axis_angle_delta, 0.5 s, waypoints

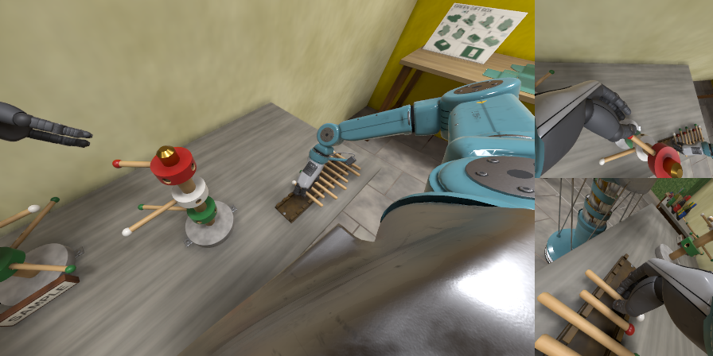R 336 -366 30, 1 -11 -99, -11 99 -11, 10, tips 15 34 124, 21 59 125, 4 59 126. L 556 88 365, -38 -79 -48, -71 -9 70, 20, tips 15 -29 124, 21 -64 126, 4 -64 125. Base. Head -36 53. Camera 133 -44 583, 49 -35 -80, -59 -81 0

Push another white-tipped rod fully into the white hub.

right position: 0.3 0.4 2.7; rotation: 0.99 0.11 -0.11 0.3; gripper: 0.0; thumb: 0.1 1.1 -0.4; index: -0.1 -0.5 -0.2; middle: 0.0 -0.3 -0.2
left position: 3.7 -2.3 -4.5; rotation: -0.29 0.68 0.68 20.2; gripper: 2.0; thumb: 0.0 0.0 0.0; index: 0.0 0.0 0.0; middle: 0.0 -0.1 0.0
base: 0.0 0.0 0.0
